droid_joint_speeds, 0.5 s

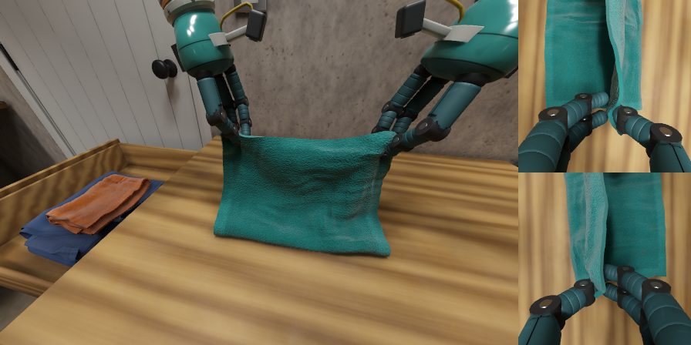R joints 63 59 -46 110 89 -85 66, 432 -149 956, 2 30 -95, 99 -10 -1, 0, tips 0 -8 145, 12 4 147, -12 3 147. L joints 94 54 -84 99 106 -64 54, 457 71 955, -4 -30 -95, -99 11 0, 0, tips 0 10 146, 12 -4 147, -12 -3 147. Torso joints 485. Base. Head 6 34. Camera 196 9 1059, 82 8 -56, 10 -99 0

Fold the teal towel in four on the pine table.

[-0.01, -0.18, -0.09, -0.45, -0.02, 0.03, -0.31, 1.00, 0.000, 0.000, 0.000, 0.000, 0.000, 0.000, 0.000, 0.000, 0.000, -0.13, -0.27, 0.01, -0.53, 0.09, -0.10, -0.32, 1.00, 0.000, 0.000, 0.000, 0.000, 0.000, 0.000, 0.000, 0.000, 0.000, 0.000, 0.000, 0.000, 0.000, 0.00, 0.00]
